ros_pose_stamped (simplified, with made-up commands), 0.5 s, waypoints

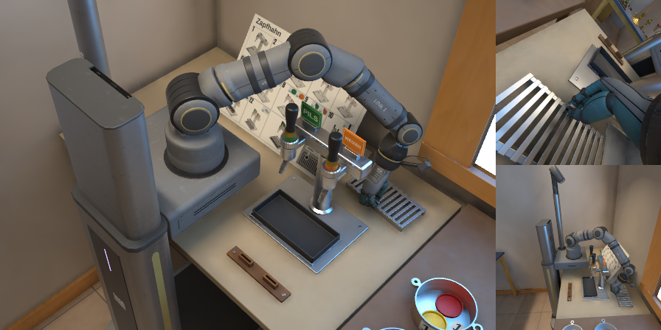R 363 -312 28, 20 -2 -98, -97 13 -20, 1, tips 13 31 104, 21 44 106, 5 45 104. Base. Camera -542 -775 1198, 48 48 -73, 72 -70 1
pose: {position: {x: 0.3625, y: -0.3122, z: 0.0285}, orientation: {x: -0.655, y: 0.749, z: -0.075, w: 0.067}}
gripper: {position: 0.0010}
thumb: {thumb_x: 0.0127, thumb_y: 0.0308, thumb_z: 0.1043}
index: {index_x: 0.0212, index_y: 0.0441, index_z: 0.1056}
middle: {middle_x: 0.0052, middle_y: 0.0449, middle_z: 0.1044}
base: {forward: 0.0000, left: 0.0000, turn_left: 0.000}

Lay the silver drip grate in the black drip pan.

pose: {position: {x: 0.3639, y: -0.3203, z: 0.0849}, orientation: {x: -0.655, y: 0.747, z: -0.078, w: 0.080}}
gripper: {position: 0.0000}
thumb: {thumb_x: 0.0148, thumb_y: 0.0523, thumb_z: 0.0951}
index: {index_x: 0.0176, index_y: 0.0335, index_z: 0.1009}
middle: {middle_x: 0.0046, middle_y: 0.0378, middle_z: 0.1006}
